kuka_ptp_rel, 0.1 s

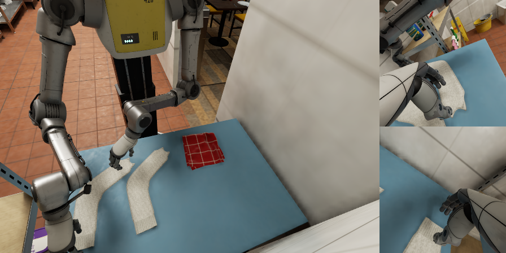R joints 12 29 -11 87 13 -60 30, 634 -433 901, 0 0 -100, 97 -23 0, 54, tips 13 16 134, 25 86 135, 7 86 135, -11 87 131. L joints 21 -1 -68 96 13 -65 8, 384 -214 902, 0 0 -100, -35 94 0, 55, tips 13 -15 134, 25 -86 136, 6 -86 135, -11 -87 132. Torso joints 930. Base. Camera 872 -219 1642, -54 38 -75, 48 87 10

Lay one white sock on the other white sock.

R: PTP_REL {A1 -0.19, A2 -0.40, A3 -0.17, A4 -1.00, A5 -0.41, A6 1.13, A7 -0.03}
R: GRIP(54.2)
L: PTP_REL {A1 -0.43, A2 0.07, A3 -0.30, A4 -1.07, A5 -0.29, A6 1.29, A7 -0.18}
